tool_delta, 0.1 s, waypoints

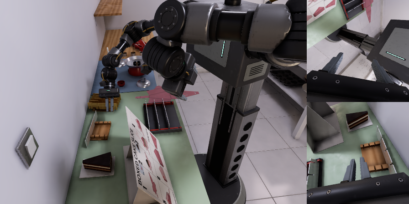R -269 731 943, 3 70 -71, -100 1 -3, 13. L 98 344 563, 39 71 58, 39 -70 59, 80. Base. Camera 851, -2 59 81, 100 3 0

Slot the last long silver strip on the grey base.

R527571526499499500500 L500500500500500500500 B500500501
